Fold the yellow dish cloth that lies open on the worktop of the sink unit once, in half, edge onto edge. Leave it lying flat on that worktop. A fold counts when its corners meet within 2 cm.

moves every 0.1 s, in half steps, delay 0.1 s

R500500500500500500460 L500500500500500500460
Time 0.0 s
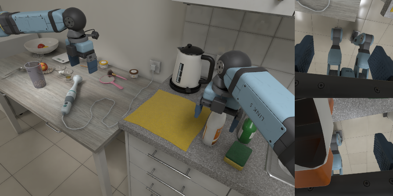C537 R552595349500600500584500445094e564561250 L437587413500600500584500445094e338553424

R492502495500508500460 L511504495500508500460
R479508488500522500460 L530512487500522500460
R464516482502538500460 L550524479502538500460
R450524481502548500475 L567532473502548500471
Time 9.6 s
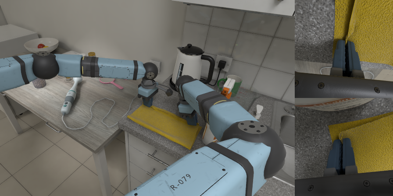C537 R551637388528594480444499417003e546566301 L503638420500600500444500417003e405579401

R500500500500500500529 L498500500500500500529
R500498500 L500498500
R500496500 L500496500
R500486500 L500488500
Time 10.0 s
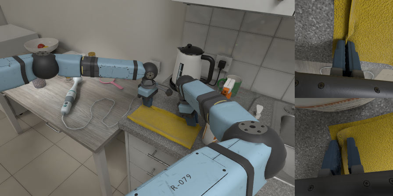C537 R551636388528594480444499417025e547566301 L502638420500600500444500417004e405579402

R498472500 L498474500
R490442499 L492444497
R480418498 L483416494
R460412500e500472496 L469410489e463448530
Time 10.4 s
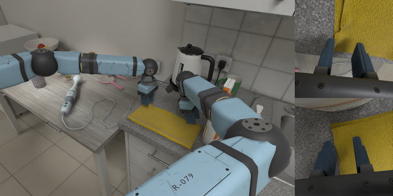C537 R550630388528594480444499417032e547562300 L502632420500600500444500417032e403575403

R440426500e496466498 L456416483
R440450498 L444428478
R450468499 L434438475
R472488499 L440456478
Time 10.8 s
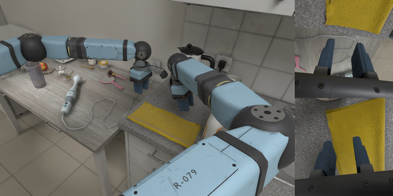C537 R539613387528594481444500417032e547555299 L493613417500600500444500417032e392564411

R494496501500500500500 L454472483
R502502500 L475488489
hold
hold
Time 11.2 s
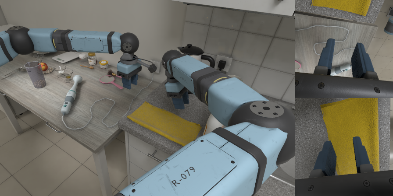C537 R535611387528594480444500417032e546554300 L483606413500600500444500417032e382561416

hold
R500500500
hold
hold
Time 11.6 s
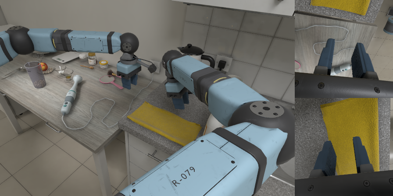C537 R535612387528594480444500417032e546554300 L482606413500600500444500417032e382561416

hold
hold
hold
hold
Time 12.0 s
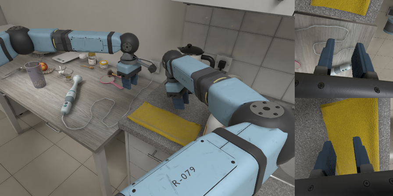C537 R535612387528594480444500417032e546554300 L482606413500600500444500417032e382561416

done
